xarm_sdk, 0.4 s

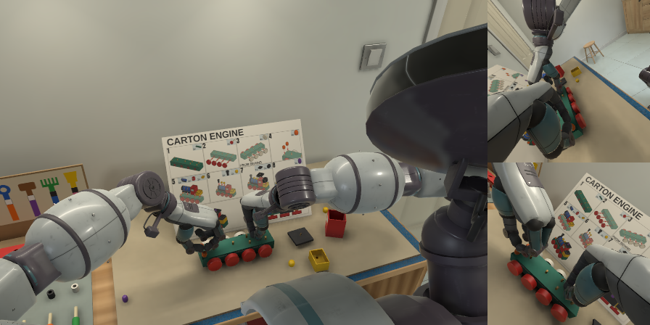R 645 31 67, 0 0 -100, 97 24 0, 0, tips 19 49 153, 25 63 154, 9 56 79. L 629 178 68, 0 -8 -100, -2 100 -8, 0, tips 24 -47 133, 28 -66 136, 8 -54 93. Base. Camera -66 326 822, 78 -28 -56, -33 -94 2
right.set_servo_cartesian([645.2, 30.7, 67.1, -179.7, 0.0, 103.6])
right.set_gripper_position(0)
right.move_thumb(18.6, 49.3, 152.6)
right.move_index(25.3, 62.9, 154.4)
right.move_middle(8.7, 55.5, 78.6)
left.set_servo_cartesian([629.4, 178.1, 67.8, -175.2, -0.3, -178.6])
left.set_gripper_position(0)
left.move_thumb(23.8, -47.3, 133.5)
left.move_index(27.6, -65.5, 136.1)
left.move_middle(8.3, -54.5, 92.8)
base.move(0.0, 0.0, 0.0)

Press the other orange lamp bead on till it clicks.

right.set_servo_cartesian([645.3, 30.5, 65.4, -179.6, 0.1, 103.6])
right.move_thumb(22.6, 58.0, 150.1)
right.move_index(26.3, 54.9, 151.6)
right.move_middle(8.7, 55.5, 78.5)
left.set_servo_cartesian([629.7, 177.3, 53.1, -175.2, -0.3, -178.6])
left.move_thumb(24.8, -50.1, 131.6)
left.move_index(28.6, -62.6, 134.2)
left.move_middle(8.3, -53.4, 88.8)
